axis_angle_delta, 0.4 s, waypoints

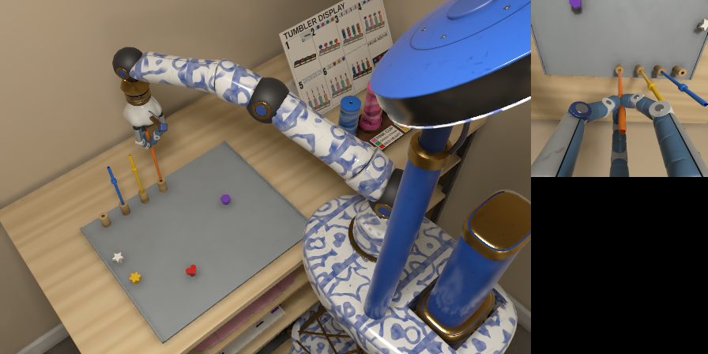R 616 290 1070, 0 1 -100, 47 88 1, 1, tips 0 -6 146, 9 5 146, -9 5 146. Base. Camera -294 634 2084, 48 -38 -79, -64 -77 -2

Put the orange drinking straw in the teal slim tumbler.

position: -2.5 -12.9 8.0; rotation: -0.95 0.28 -0.14 0.3; gripper: 0.3; thumb: 0.0 1.4 -0.8; index: -1.9 -1.0 -1.3; middle: 1.8 -0.9 -1.2
